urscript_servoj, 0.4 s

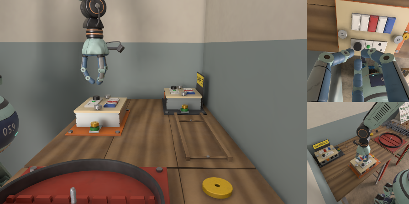R joints -23 12 128 -4 34 146, 327 144 142, 0 0 -100, -50 -87 0, 16, tips 0 -17 147, 13 8 147, -13 8 147. Torso joints 288. Base. Camera 464 -718 271, 8 97 -24, 100 -8 0
servoj([-0.4015, 0.2038, 2.2285, -0.0774, 0.5972, 2.5543])
rq_move(226)
set_thumb([0.000, -0.017, 0.147])
set_index([0.013, 0.008, 0.147])
set_middle([-0.013, 0.008, 0.147])
set_torso([0.288])
set_base([0.000, 0.000, 0.0000])

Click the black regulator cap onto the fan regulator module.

servoj([-0.3856, 0.1238, 2.1298, -0.0598, 0.7745, 2.5158])
rq_move(123)
set_thumb([0.000, -0.045, 0.147])
set_index([0.038, 0.023, 0.147])
set_middle([-0.039, 0.022, 0.147])
set_base([0.000, 0.000, -0.0004])
